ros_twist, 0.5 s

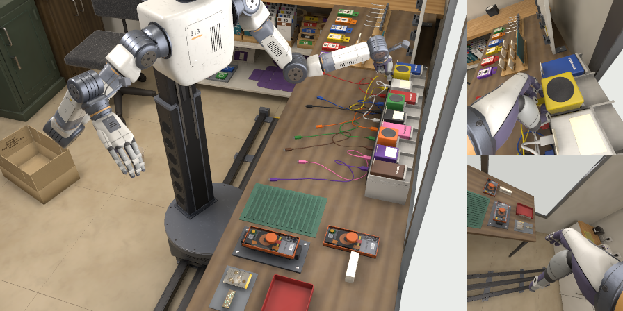R 359 -479 372, 0 0 -100, 100 0 0, 96, tips 15 -12 123, 21 106 124, 4 106 125, -13 107 122, -28 104 102. L 432 703 96, 34 13 -93, 59 -80 11, 6, tips 13 -32 105, 18 -63 109, 7 -45 63, -10 -43 56, -22 -42 51. Base. Camera 1320 -882 1237, -58 47 -66, 67 74 -6

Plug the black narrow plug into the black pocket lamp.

right_twist: {linear: {x: 0.000, y: 0.000, z: 0.000}, angular: {x: 0.00, y: 0.00, z: 0.00}}
right_gripper: {position: 0.096}
right_thumb: {thumb_x: 0.000, thumb_y: 0.000, thumb_z: 0.000}
right_index: {index_x: 0.000, index_y: 0.000, index_z: 0.000}
right_middle: {middle_x: 0.000, middle_y: 0.000, middle_z: 0.000}
right_ring: {ring_x: 0.000, ring_y: 0.000, ring_z: 0.000}
right_little: {little_x: 0.000, little_y: 0.000, little_z: 0.000}
left_twist: {linear: {x: -0.035, y: -0.025, z: 0.047}, angular: {x: 0.01, y: 0.00, z: -0.24}}
left_gripper: {position: 0.012}
left_thumb: {thumb_x: 0.005, thumb_y: 0.002, thumb_z: 0.001}
left_index: {index_x: 0.000, index_y: 0.000, index_z: -0.001}
left_middle: {middle_x: 0.000, middle_y: 0.001, middle_z: 0.015}
left_ring: {ring_x: 0.000, ring_y: 0.002, ring_z: 0.013}
left_little: {little_x: 0.002, little_y: 0.003, little_z: 0.009}
cmd_vel: {linear: {x: 0.000, y: 0.000}, angular: {z: 0.000}}
